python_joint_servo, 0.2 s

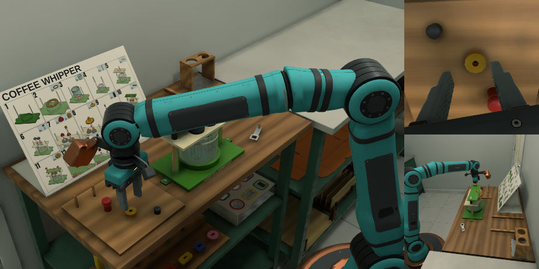R joints -59 11 90 0 78 35, 432 607 62, 0 0 -100, -40 92 0, 46. Base. Camera -349 951 847, 66 -48 -58, -58 -81 0
arm.servo_j([-1.023, 0.199, 1.572, -0.005, 1.370, 0.613])
arm.gripper.move(0.046)
base.move(0.000, 0.000, 0.000)

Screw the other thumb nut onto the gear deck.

arm.servo_j([-1.027, 0.204, 1.582, 0.003, 1.348, 0.568])
